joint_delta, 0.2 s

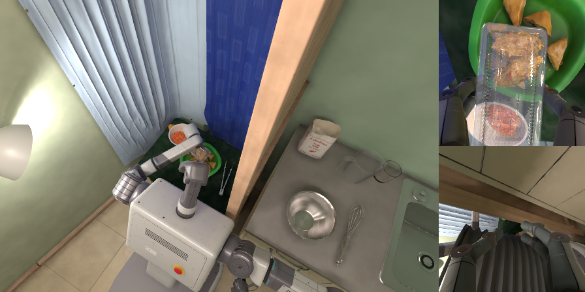R joints -23 97 -66 126 -121 -76 -66, 176 -260 219, 74 59 -32, 4 -51 -86, 30, tips 0 -24 145, 12 23 147, -12 23 146. L joints 42 28 -28 103 30 -97 24, 650 275 91, 10 -1 -100, -99 12 -10, 83, tips 0 51 145, 12 -49 146, -12 -47 146. Torso joints 42. Camera 3 -191 1605, 43 20 -88, 50 -87 5

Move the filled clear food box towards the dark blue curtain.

R496499503499499500500501t500500500i500500500m500500500 L500496505501497496497485t500492500i500509500m500504500
